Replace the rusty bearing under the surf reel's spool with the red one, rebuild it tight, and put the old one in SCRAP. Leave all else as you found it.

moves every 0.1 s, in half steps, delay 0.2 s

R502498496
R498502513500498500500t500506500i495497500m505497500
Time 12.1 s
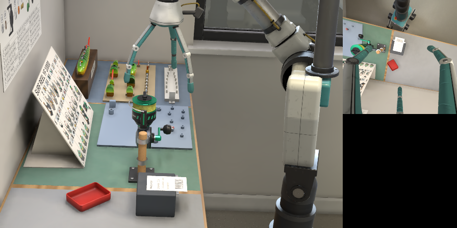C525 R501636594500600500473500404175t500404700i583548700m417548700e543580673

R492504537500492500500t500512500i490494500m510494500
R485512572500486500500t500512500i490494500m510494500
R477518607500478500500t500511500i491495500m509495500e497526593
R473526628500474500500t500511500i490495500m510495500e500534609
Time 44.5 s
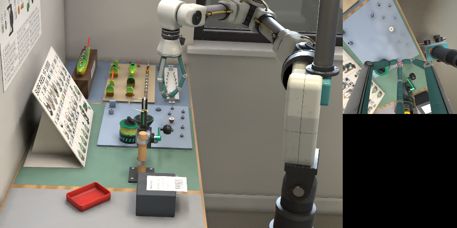C525 R504689696500600500551500414013t500487699i511506699m489506699e575629752

R459406385e413440433
R455416378e415444427
R453426374e414446418
R454442372e417454415
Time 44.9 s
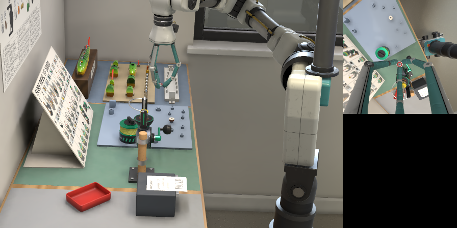C525 R496673677501600500551500414013t500487699i511506699m489506699e561619741

R455460373e424462415
R464488396
R475516422
R487534454
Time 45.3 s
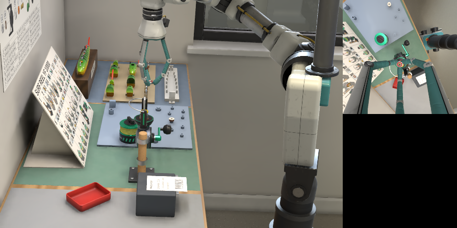C525 R489668659501600501551500414013t500487699i511506699m489506699e548612727

R494540478
R498528492
hold
Ri488494496m512491495
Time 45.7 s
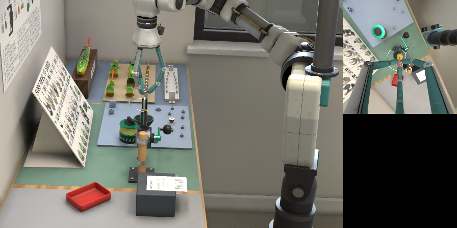C525 R488673655501600500551500414013t500487699i511506699m489506699e544614725

R502500496
hold
hold
R503502498
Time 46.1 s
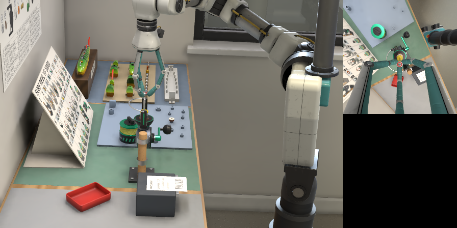C525 R488674655501600500551500414013t500487699i511507699m488506699e544615725

R503504498
R503508498i489493496m513493495
R501508497
R501510497
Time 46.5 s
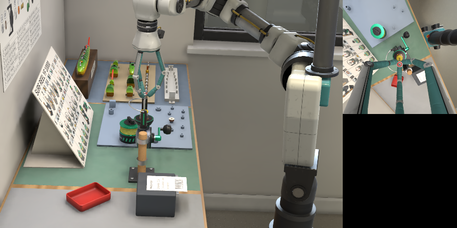C525 R488675655501600500551500414013t500487699i511507699m488506699e544615725

R501510497
hold
hold
hold
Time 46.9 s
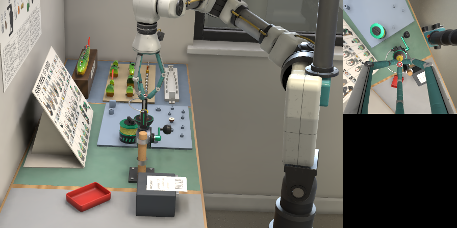C525 R488676655501600500551500414014t500487699i511506700m489506699e544616726

hold
R502514496
R502530496
R502546496
R501550497
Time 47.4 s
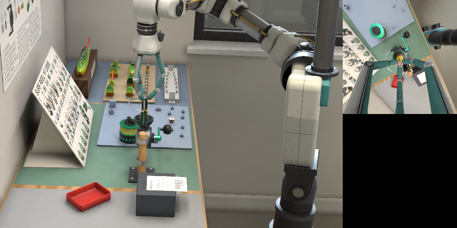C525 R488678655501600500551500414014t500487699i511506700m489506699e544617726

R502546499e502520511
R502536499t500507498i492495497m510494496
R501522497t500502499i497498499m503498499
R502510496t500499500i501500500m499500500
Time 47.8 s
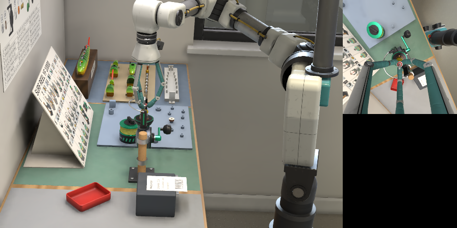C525 R488685655501600500551500414014t500487699i511506700m488506699e543621727

Rt500499500i501501500m499501500
Rt500498500i501501500m498501500
Rt500498500i502501500m498501500
Rt500495500i505503500m495503500
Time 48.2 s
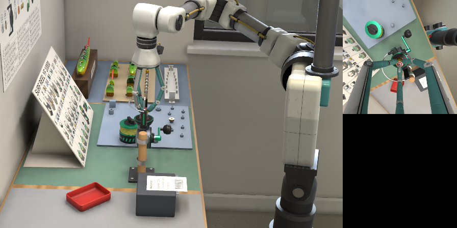C525 R488687655501600500551500414017t500485699i513507700m487507700e543621727

Rt500495500i506504500m495503500
Rt500497500
Ri501501500m499501500
hold
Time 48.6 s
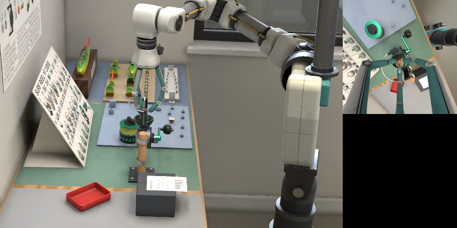C525 R488688655501600500551500414028t500480699i518510700m482510699e543621727

Ri499499500m501500500
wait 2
R501480497
R501460497
R501438497
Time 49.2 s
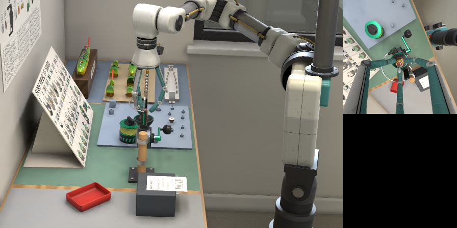C525 R488687655501600500551500414028t500479699i518510700m483510699e543621727

R502426496
R502430496
R502440496
R503462498
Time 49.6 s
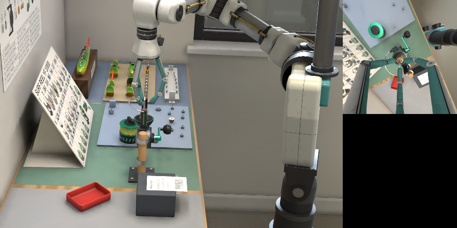C525 R488677655500600500551500414028t500479699i518510700m483510699e544617726

hold
hold
hold
hold
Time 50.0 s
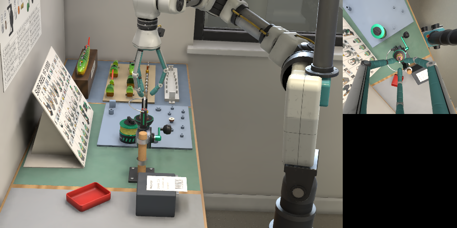C525 R488673655501600500551500414028t500479699i518510700m483510699e544615725

Rm499500500
R501498497t500489503i509506503m490505503
Rt500465506i531518506m469518506
Rt500444504i552530503m449530503
Rt500444498i553531497m447531497
Rt500460494i535520494m465520494
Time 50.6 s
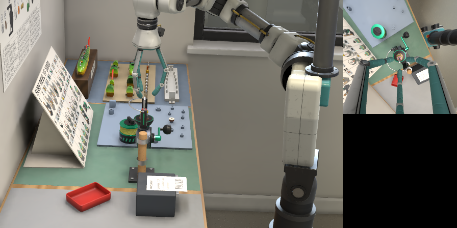C525 R488673655501600500551500414076t500455705i538522705m462522705e544615725

Ri516509495m484509495
hold
hold
R506480510500492500500t500503500i498499500m502499500
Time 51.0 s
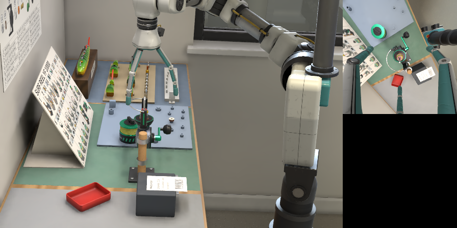C525 R488673655501600500551500414175t500404700i583548700m417548700e544615725

R512464528500486500500t500508500i493496500m508496500e524490521
R521460562500476500500t500512500i490494500m511494500e543494542
R530470594500468500500t500511500i490494500m510494500
R537490617500464500500t500511500i490494500m510494500
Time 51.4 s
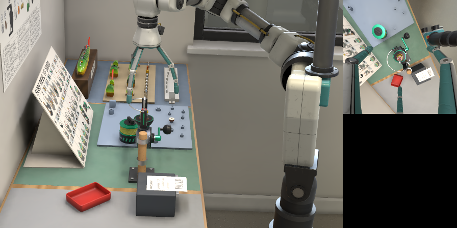C525 R489670658501600500555500416167t500410700i578545700m423545700e547614727

R540506630500462500500t500511500i490494500m510494500
R541524632500460500500t500511500i490494500m510494500e587548583
R542534629502460499500t500511500i490494500m510494500
R541544624502460499500t500511500i490494500m510494500
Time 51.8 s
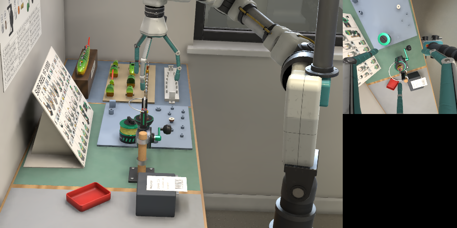C525 R495669678500600499572499430133t500427700i563536700m438536700e559619740

R540552623502460499500t500511500i490494500m510494500
R539560621502460499500t500511500i490494500m510494500
R537566617503460501500t500511500i490494500m510494500e592558552
R537574613501460502500t500511500i490494500m510494500e593556547
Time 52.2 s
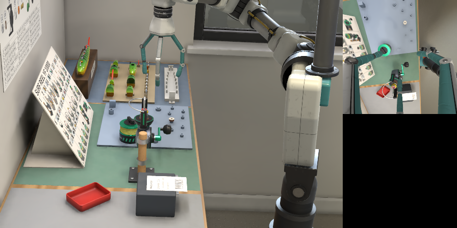C525 R500676696500600500584499445107t500440700i552530700m449530699e572627750

R535580610501460502500t500512500i490494500m510494498e593550540
R533590602500460500500t500512492i489494491m510494489
R530598594502460499500t500512481i489494480m510494479
R529608583502460499500t500512470i490494470m511494472
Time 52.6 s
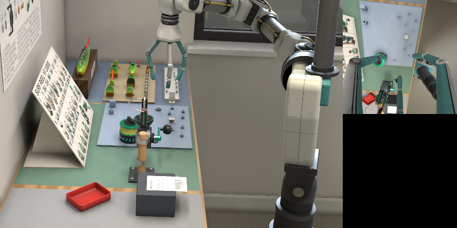C525 R506689716500600499595500467071t500457698i537521698m464520696e586636756

R524616572503460501500t500511477i492495478m509495480
R519620556501460502500t500511487i492496488m508495489
R514618538501464502500t500501500i500501500m499500499
R511604522501472502500t500505498i494497497m505497497
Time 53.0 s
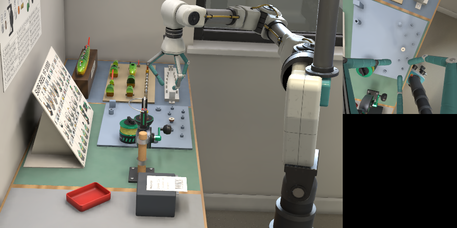C525 R510705727501600500599499486043t500472669i525514669m476514669e596643759

R505586509501482502500t500501499i499499499m501500499e513522502
R503570501t500505497i495497497m505498498
R502556499t500502501i499499501m501500501
R502536499t500501500i498499500m501499500
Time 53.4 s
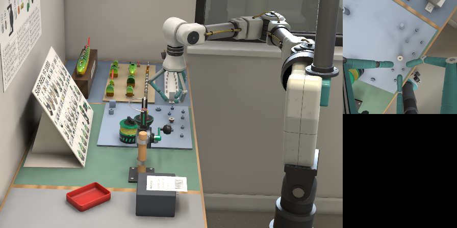C525 R511721731500600500600500501034t500476667i520512667m480511666e598648760

Rt500503499i495497499m504497499
Rt500500501i500500501m500500501
R502500496t500500501i501501501
hold
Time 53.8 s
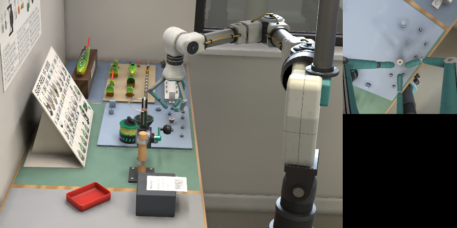C525 R511727732500600500600500502027t500479666i516509666m483510666e598649760

hold
hold
R501514497
R501530497
